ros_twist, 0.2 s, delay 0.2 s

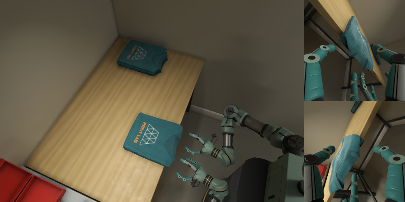R 523 -176 17, 95 -24 -18, -18 4 -98, 106, tips 0 -61 147, 53 30 147, -53 31 147. L 522 -3 20, 96 -24 -18, 17 -5 98, 106, tips 0 61 146, 53 -30 147, -53 -31 147. Base. Camera 517 396 1297, 23 -49 -84, -92 -39 -3

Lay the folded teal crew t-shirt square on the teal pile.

right_twist: {linear: {x: 0.007, y: -0.007, z: -0.034}, angular: {x: 0.00, y: -0.01, z: 0.08}}
right_gripper: {position: 0.106}
right_thumb: {thumb_x: 0.000, thumb_y: 0.000, thumb_z: 0.000}
right_index: {index_x: 0.000, index_y: 0.000, index_z: 0.000}
right_middle: {middle_x: 0.000, middle_y: 0.000, middle_z: 0.000}
left_twist: {linear: {x: 0.009, y: -0.010, z: -0.032}, angular: {x: 0.03, y: -0.01, z: 0.09}}
left_gripper: {position: 0.107}
left_thumb: {thumb_x: 0.000, thumb_y: 0.000, thumb_z: 0.000}
left_index: {index_x: 0.000, index_y: 0.000, index_z: 0.000}
left_middle: {middle_x: 0.000, middle_y: 0.000, middle_z: 0.000}
cmd_vel: {linear: {x: 0.000, y: 0.000}, angular: {z: 0.00}}
